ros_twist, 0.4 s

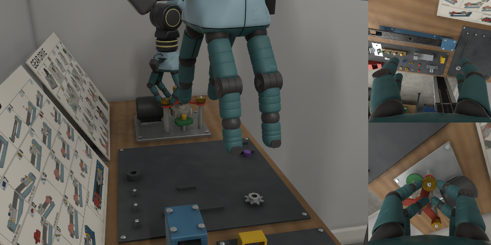R 380 -454 959, 0 0 -100, 77 -64 0, 22, tips 19 -19 131, 19 19 131, -19 9 127, -19 -9 127. L 489 163 1156, 0 0 -100, 0 -100 0, 112, tips 19 66 131, 19 -66 131, -19 -66 131, -19 66 131. Base. Camera 627 473 1286, -28 -88 -39, -95 31 -2

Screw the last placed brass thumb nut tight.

right_twist: {linear: {x: -0.010, y: 0.037, z: 0.000}, angular: {x: 0.00, y: 0.01, z: -2.06}}
right_gripper: {position: 0.007}
right_thumb: {thumb_x: 0.000, thumb_y: 0.003, thumb_z: 0.000}
right_index: {index_x: 0.000, index_y: -0.008, index_z: -0.003}
right_middle: {middle_x: 0.000, middle_y: -0.008, middle_z: -0.002}
right_ring: {ring_x: 0.000, ring_y: 0.006, ring_z: -0.002}
left_twist: {linear: {x: 0.000, y: 0.000, z: 0.000}, angular: {x: 0.00, y: 0.00, z: 0.00}}
left_gripper: {position: 0.112}
left_thumb: {thumb_x: 0.000, thumb_y: 0.000, thumb_z: 0.000}
left_index: {index_x: 0.000, index_y: 0.000, index_z: 0.000}
left_middle: {middle_x: 0.000, middle_y: 0.000, middle_z: 0.000}
left_ring: {ring_x: 0.000, ring_y: 0.000, ring_z: 0.000}
cmd_vel: {linear: {x: 0.000, y: 0.000}, angular: {z: 0.000}}
